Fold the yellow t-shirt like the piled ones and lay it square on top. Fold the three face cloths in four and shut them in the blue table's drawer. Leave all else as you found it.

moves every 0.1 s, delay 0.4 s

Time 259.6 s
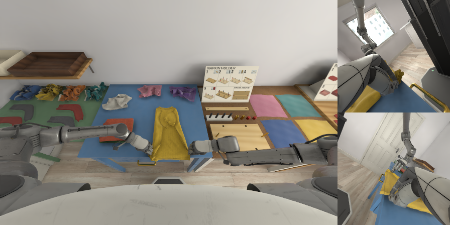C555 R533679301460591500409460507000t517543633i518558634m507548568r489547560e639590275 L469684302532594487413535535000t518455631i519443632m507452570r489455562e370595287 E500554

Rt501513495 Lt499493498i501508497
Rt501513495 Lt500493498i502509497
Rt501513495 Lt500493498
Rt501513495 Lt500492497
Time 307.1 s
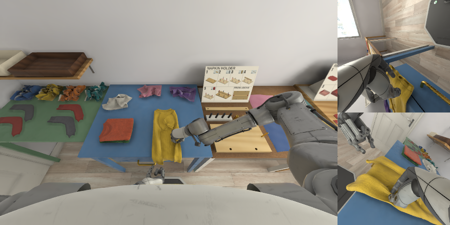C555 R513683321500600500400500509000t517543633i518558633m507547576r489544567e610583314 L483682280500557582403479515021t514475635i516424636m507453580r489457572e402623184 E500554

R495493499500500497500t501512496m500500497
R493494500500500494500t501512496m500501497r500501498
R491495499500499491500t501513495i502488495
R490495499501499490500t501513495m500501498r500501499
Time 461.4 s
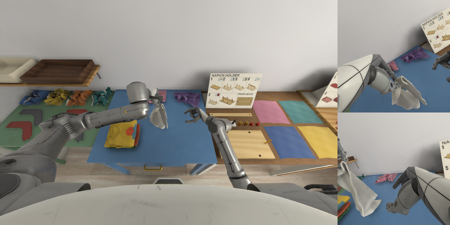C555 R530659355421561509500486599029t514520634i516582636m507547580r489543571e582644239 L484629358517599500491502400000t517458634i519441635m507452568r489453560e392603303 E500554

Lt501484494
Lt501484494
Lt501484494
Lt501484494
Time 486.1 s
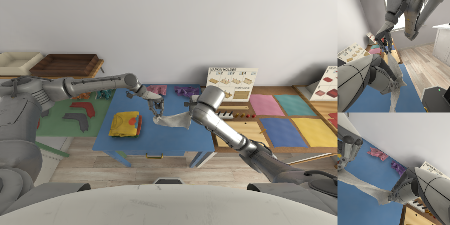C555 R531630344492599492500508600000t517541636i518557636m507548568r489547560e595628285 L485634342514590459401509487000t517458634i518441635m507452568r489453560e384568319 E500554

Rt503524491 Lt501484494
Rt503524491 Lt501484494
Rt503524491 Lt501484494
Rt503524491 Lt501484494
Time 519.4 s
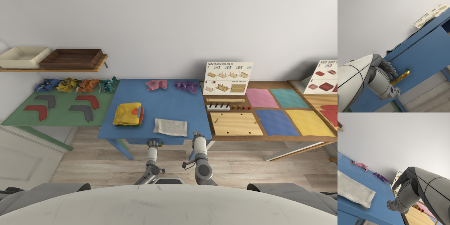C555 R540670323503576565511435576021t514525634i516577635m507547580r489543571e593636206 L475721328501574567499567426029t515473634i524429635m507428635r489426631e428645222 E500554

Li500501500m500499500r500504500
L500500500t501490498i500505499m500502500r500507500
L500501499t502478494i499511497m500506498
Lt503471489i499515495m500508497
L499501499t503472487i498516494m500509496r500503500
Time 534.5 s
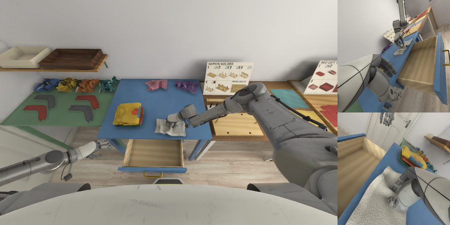C555 R504695356496600500401496514009t516534633i516571635m507547576r489544568e585584326 L403674302518597518431526432050t513482634i525416635m507416635r488416632e346567226 E500554

Rt498491501i499504501m500500502
Rt499493501i499501501m500501502
Rt500501500i500498500
Rt500509499i501492498m500500498r500501498
Rt501513498i502488497m500500496r500500497
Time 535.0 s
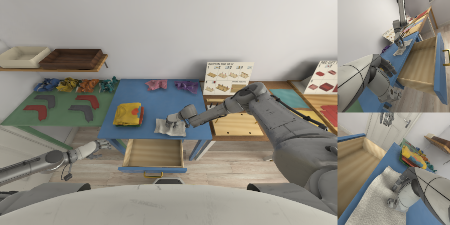C555 R504695356496600500401496514015t515530633i517575635m507546578r489543571e586584326 L403674302518597518431526432050t513482634i525416635m507416635r488416632e346567227 E500554

Rt501516497i502486497r500500497
Rt501513496i502489497m500500497r500500497
Rt500510497i501491498m500500497r500500497
R500501499t500508498m500500497r500500497
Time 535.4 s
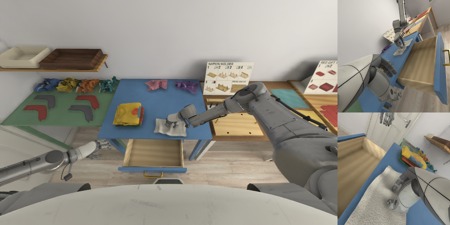C555 R505695356497600501401497514016t515529633i516574635m507547580r489543571e586584326 L403674302518597518431526432050t513482634i525416635m507416635r488416632e346567227 E500554

Rt500508498m500500497r500500497
R501501499t500510497i501491497m500500497r500501497
Rt500510497m500500497r500501497
Rt500510497m500500497
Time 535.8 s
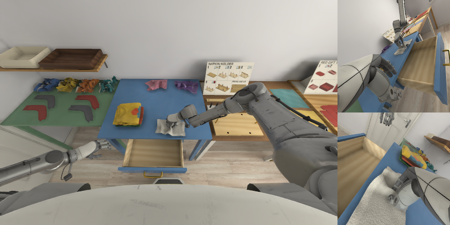C555 R505695356497600500401497514000t517540632i518564633m507547574r489544566e586584326 L403674302518597518431526432050t513482634i525416635m507416635r488416632e346567226 E500554

Rt500510497m500501497r500501498
Rt500510497i501490497
Rt500510497r499501499
Rt500510497m500501499r499501499
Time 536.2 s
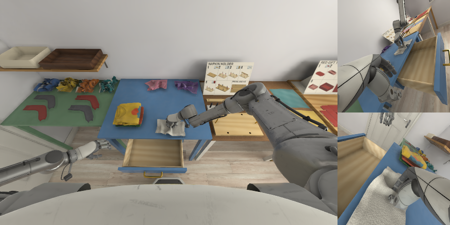C555 R504695356496600500401496514000t517540632i518564633m507547571r489545562e585584326 L403674302518597518431526432050t513482634i525416635m507416635r488416632e346567226 E500554

Rt500511497
Rt501511497
R501501499t501511497i502490497
Rt501511497i502489497
R501501499t501511496
Rt501512496
R501501499t501512496i502488496
Rt501512496
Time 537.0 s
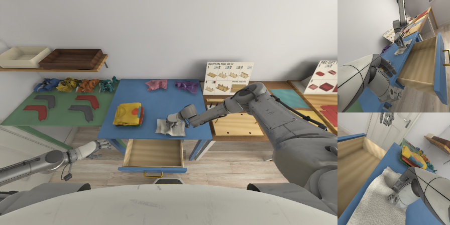C555 R504695356497600500401496514000t517541633i518564634m507549567r488546560e585584326 L403674302518597518431526432050t513482634i525416635m507416635r488416632e346567226 E500554

Rt501512496
Rt501512496
Rt501512496
Rt501512496
Rt501512496
Rt501512496
Rt501512496i501487496
R501497499t501512496
R501490499t501513496
R501485499t501513496
R501483499500501500500t501514495i502487495
R501482498t501514495
R501482499t501514495
R501483499t501514495
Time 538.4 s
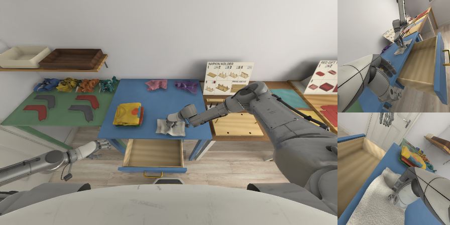C555 R505693356496600501401496514000t517541633i517563634m507549567r488546560e586582326 L403674302518597518431526432050t513482634i525416635m507416635r488416632e346567226 E500554

R501483499t501514495
R501482499t501514495
R500482499t501514495
R501482499t501514495
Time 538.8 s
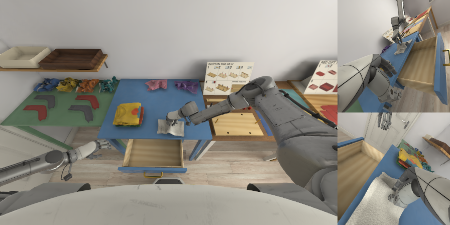C555 R505686356497600501401497515000t517541633i517563634m507549567r488546560e589577327 L403674302518597518431526432050t513482634i525416635m507416635r488416632e346567226 E500554

R501483499t501514495
R501483499t501514495
R500483499t501514495
R501482499t501514495
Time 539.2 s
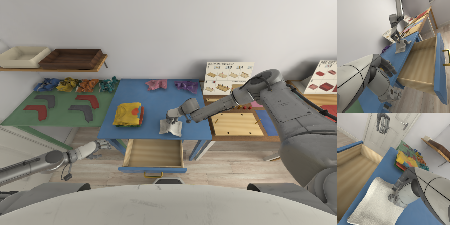C555 R504679356497600501401497514000t517541633i517563634m507549567r488546560e591571328 L403674302518597518431526432050t513482634i525416635m507416635r488416632e346567226 E500554

R501482499t501514495
R501483499t501514495
R501483498t501514495
R501486499t501514495
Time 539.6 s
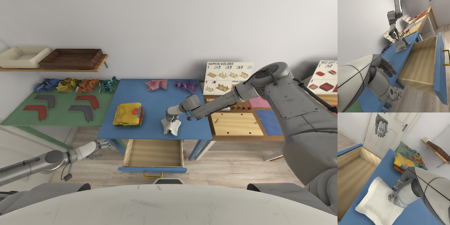C555 R505672356497600501401497515000t517541633i517563634m507549567r488546560e592564329 L403674302518597518431526432050t513482634i525416635m507416635r488416632e346567226 E500554

Rt501514495
Rt501514495
Rt501514495
Rt501514495
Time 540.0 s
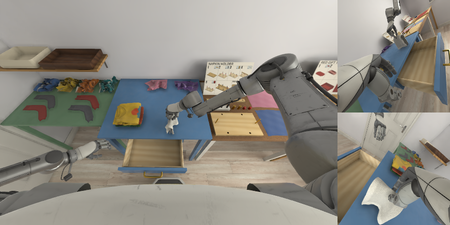C555 R505665356497600501401496514000t517541633i517563634m507549567r488546560e593558330 L403674302518597518431526432050t513482634i525416635m507416635r488416632e346567226 E500554

Rt501514495
Rt501514495
Rt501514495
Rt501514495
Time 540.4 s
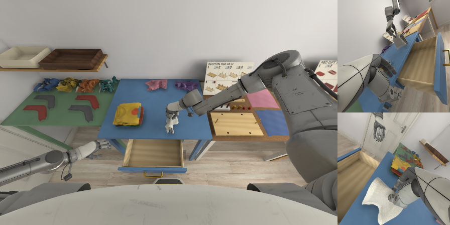C555 R505663356497600500401497514000t517541633i517563634m507549567r488546560e593556330 L403674302518597518431526432050t513482634i525416635m507416635r488416632e346567226 E500554

Rt501514495
Rt501514495
Rt501514495
Rt501514495
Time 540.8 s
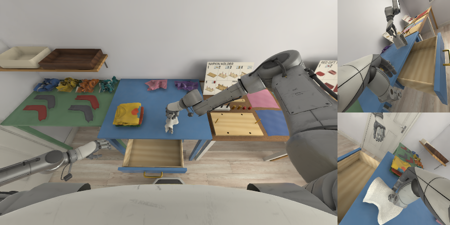C555 R505663356497600500401497514000t517541633i517563634m507549567r488546560e593556330 L403674302518597518431526432050t513482634i525416635m507416635r488416632e346567226 E500554

Rt501514495
Rt501514495
Rt501514495
Rt501514495
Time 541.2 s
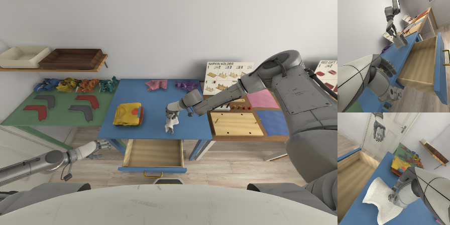C555 R505663356497600500401497514000t517541633i517563634m507549567r488546560e593556330 L403674302518597518431526432050t513482634i525416635m507416635r488416632e346567226 E500554

Rt501514495
Rt501514495
Rt501514495
Rt501514495
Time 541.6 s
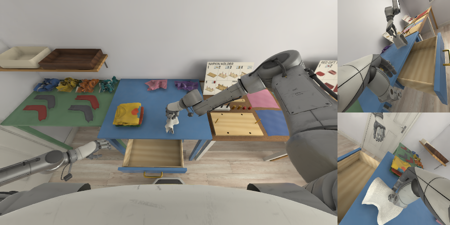C555 R505663356497600500401497514000t517541633i517563634m507549567r488546560e593556330 L403674302518597518431526432050t513482634i525416635m507416635r488416632e346567226 E500554

Rt501514495
R503499497t501514495
R510498490500499499500t501514495
R516498484500498499500t501514495
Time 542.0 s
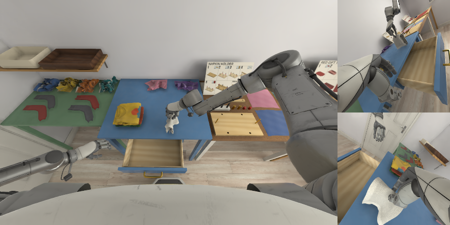C555 R505663356497600500401497514000t517541633i517563634m507549567r488546560e593556330 L403674302518597518431526432050t513482634i525416635m507416635r488416632e346567226 E500554

R518498481t501514495
R518498481500498499500t501514495
R518499481t501514495
R518499481499498499500t501514495
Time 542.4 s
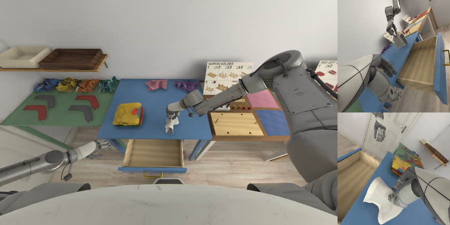C555 R506663355497600500401497514000t517541633i517563634m507549567r488546560e595556329 L403674302518597518431526432050t513482634i525416635m507416635r488416632e346567226 E500554

R517499481t501514495
R517499481500498499500t501514495
R517499480500498499500t501514495
R517499480500498499500t501514495
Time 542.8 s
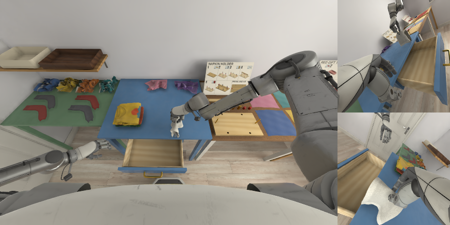C555 R513663347499600501401499511000t517541633i517563634m507549567r488546560e602555326 L403674302518597518431526432050t513482634i525416635m507416635r488416632e346567226 E500554

R516500479t501514495
R515501479499498500500t501514495
R515501479499498500500t501514495
R515501479t501513495
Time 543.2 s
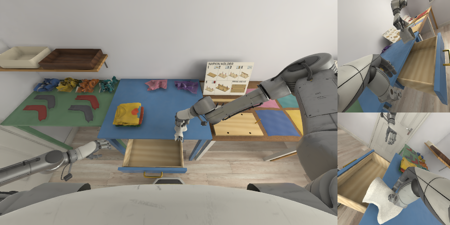C555 R520663339500600501400500509000t517542633i517563634m507549567r488546560e609555322 L403674302518597518431526432050t513482634i525416635m507416635r488416632e346567226 E500554

R514501479500498500500t501513495
R514502479t501513495
R514503478500498500500t501513495
R514503478500498500500t501513495
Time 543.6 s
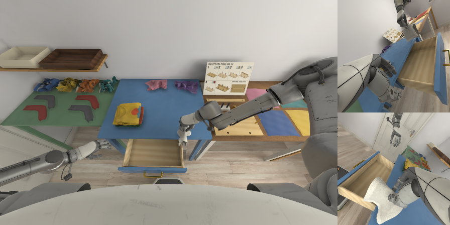C555 R527663331500600500400500506000t517542633i517563634m507549567r488546560e616555317 L403674302518597518431526432050t513482634i525416635m507416635r488416632e346567226 E500554

R514505479500498500500t501513495
R511508480499498500500t501513495
R507514485499498500500t501513495
R503520490t501513495
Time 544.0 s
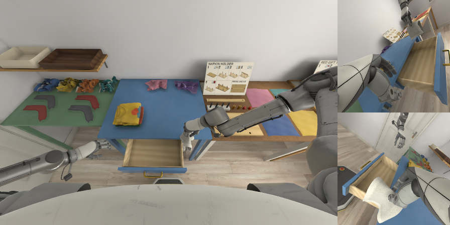C555 R532664322500600500400500504000t517542633i517563634m507549567r488546560e623557312 L403674302518597518431526432050t513482634i525416635m507416635r488416632e346567226 E500554

R502523495t501513495
R501524496t501513495
R501524497t501513495
R500524498501500499500t501513495
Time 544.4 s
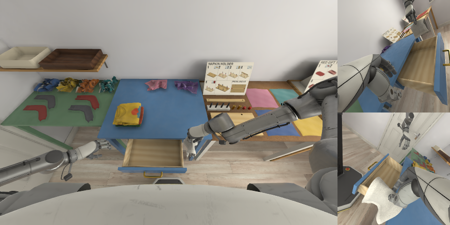C555 R536668315500600500400500501000t517542633i517563634m507549567r488546560e627561307 L402674302518597518431526432050t513482634i525416635m507416635r488416632e346567227 E500554

R499523499501500498500t501513495
R495522499500500497500t501513495
R488518499500500496500t501513495
R482515499500500495500t501513495
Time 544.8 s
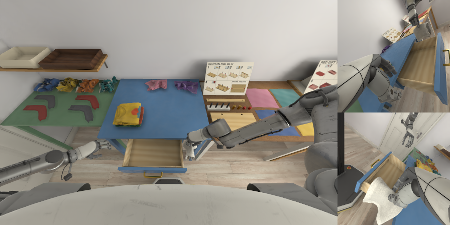C555 R537678313500600499400500501000t517542633i517563634m507549567r488546560e626570305 L402674302518597518431526432050t513482634i525416635m507416635r488416632e346567226 E500554

R479512499501500494500t501513495
R478511499501500494500t501513495
R478510499500500495500t501514495
R478511500500499495500t501514495e468507518
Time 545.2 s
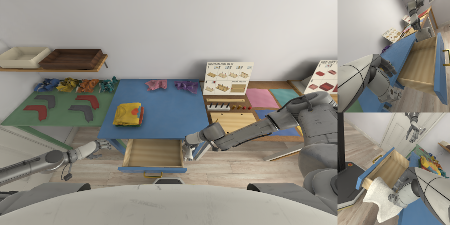C555 R534688313504600499400504501000t517542633i517563634m507549567r488546560e621578307 L402674302518597518431526432050t513482634i525416635m507416635r488416632e346567227 E500554

R479512500500499494500t501514495e466508517
R479512499500500494500t501514495e466508515
R479512499501500494500t501514495e466507514
R479512499501500494500t501513495e464507513
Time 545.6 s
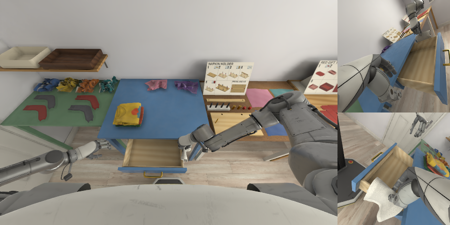C555 R525693313512599500401512501000t517542633i517563634m507549567r488546560e610583314 L403674302518597518431526432050t513482634i525416635m507416635r488416632e346567226 E500554

R479512499500500494500t501513495e464507511
R481510499500500495500t501513495e467505509
R490505499t501514495e480503505
R498501499t501514495
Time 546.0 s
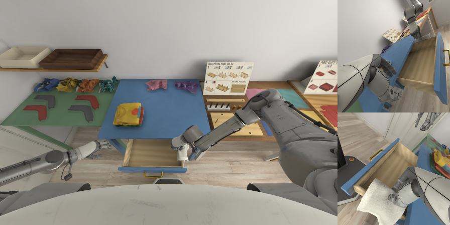C555 R516699313521598500402521500000t517542633i517563634m507549567r488546560e596587320 L403675302518597518431526432050t513482634i525416635m507416635r488416632e346567226 E500554

Rt501514495
Rt501514495
Rt501514495
Rt501514495
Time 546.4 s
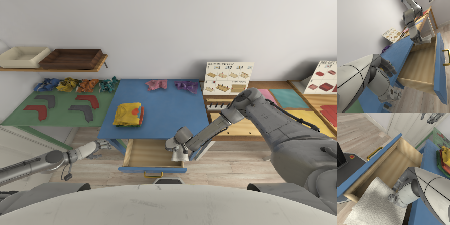C555 R510703313528596499404528500000t517542633i517563634m507549567r488546560e584589324 L403675302518597518431526432050t513482634i525416635m507416635r488416632e346567226 E500554

Rt501514495
Rt501514495
Rt501514495
Rt501514495
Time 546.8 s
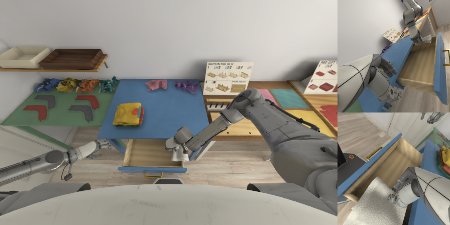C555 R509703313528596500404528501000t517542633i517563634m507549567r488546560e584589324 L403674302518597518431526432050t513482634i525416635m507416635r488416632e346567227 E500554

Rt501514495
Rt501514495
Rt501514495
R500500500t501514495
R496504500500500499500t501514495
R492509499500500497500t501513495
R489512499501500497500t501513495
R489512500501500497500t501514495
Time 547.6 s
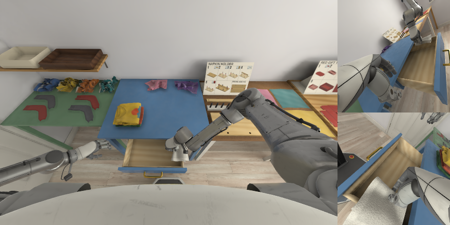C555 R509703313528596500404528501000t517542633i517563634m507549567r488546560e584589324 L403675302518597518431526432050t513482634i525416635m507416635r488416632e346567226 E500554

R489511499500500497500t501514495
R489511499500500496500t501514495
R489512499500500496500t501514495
R489512500501500496500t501514495
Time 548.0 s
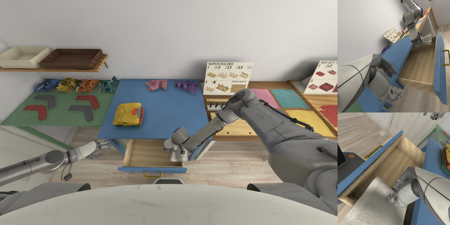C555 R506707313531595500405531501000t517542633i517563634m507549567r488546560e579591324 L403675302518597518431526432050t513482634i525416635m507416635r488416632e346567226 E500554

R489511500501500496500t501514495
R489511499500500496500t501514495
R488511499500500496500t501514495e479510495
R488511499501500496500t501514495e484515491
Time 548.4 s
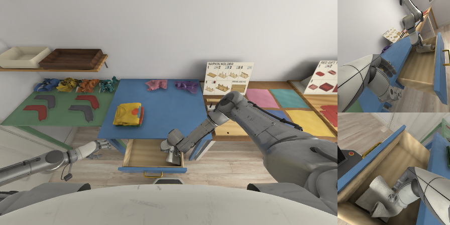C555 R502712313536593499407536501000t517541633i517563634m507549567r488546560e569594324 L403675302518597518431526432050t513482634i525416635m507416635r488416632e346567227 E500554

R489511499501500496500t501514495e486517489
R489511500500500496500t501514495e486517488
R488511499500500496500t501514495e485518487
R487510499501500495500t501514495e483517486
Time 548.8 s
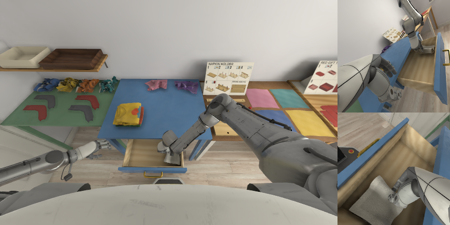C555 R497717314542591499409542501000t517541633i517563634m507549567r488546560e560597323 L403675302518597518431526432050t513482634i525416635m507416635r488416632e346567227 E500554

R487509499501500495500t501514495e481517485
R487508499500499496500t501514495e479512488
R491504499500499497500t501514495e484506493
Rt501514495e493502497
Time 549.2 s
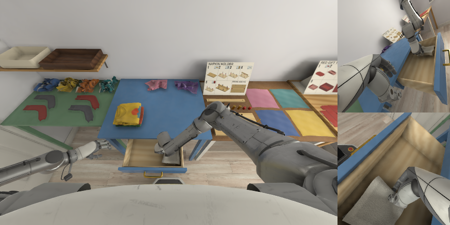C555 R492722314547588499412547501000t517541633i517563634m507549567r488546560e554604318 L403675302518597518431526432050t513482634i525416635m507416635r488416632e346567227 E500554

Rt501514495
Rt501514495
Rt501514495
Rt501514495
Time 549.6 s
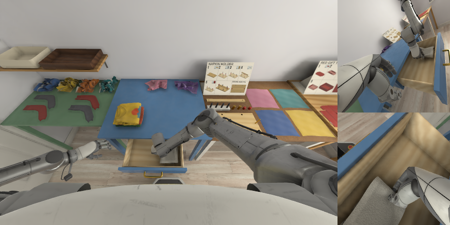C555 R487725314553585499415553500000t517541633i517563634m507549567r488546560e547609314 L403675302518597518431526432050t513482634i525416635m507416635r488416632e347567227 E500554

R500500499t501514495
Rt501514495
R500499499t501514495
Rt501510496i502490497m499500502r501499502
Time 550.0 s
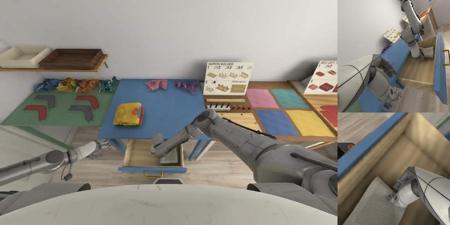C555 R487725314553585500415553501000t517541633i517563634m507549567r488546560e546609313 L403675302518597518431526432050t513482634i525416635m507416635r488416632e346567227 E500554

R499499499t499501499i500497500m499499505r501498506
R499499499t499494501i500503501m500497509r501498507
R499499499t499494501i499503501m500499507r500499506
Rt499492501i499506501m500500504r500499506
R499499499t499495500i499503500m500500502
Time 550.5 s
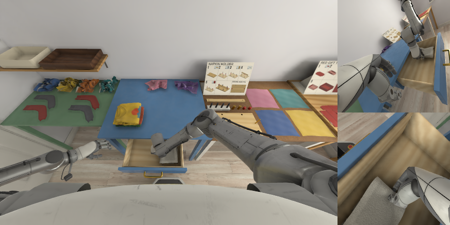C555 R487725314553585500415553501000t517541633i517563634m507549568r489546561e546609313 L403675302518597518431526432050t513482634i525416635m507416635r488416632e346567227 E500554

Rt499495500i499504500m500499503
R499498499t500501500i500500499m500500502
Rt500498500i500503500m500500502
R499499500t500499500i500501500m500501502
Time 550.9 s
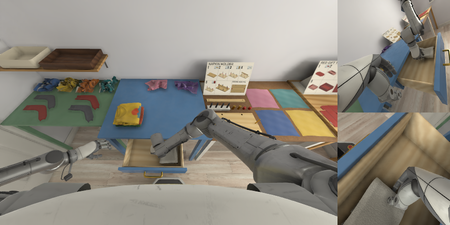C555 R486725314553585500415553500008t516533634i516568636m507547576r489543570e546610313 L403675302518597518431526432050t513482634i525416635m507416635r488416632e346567227 E500554

R498499500t499496500i500505501
R497497499t500499500i500501500
R497495499t500496500i500504500
R496493499t500500499i499500500
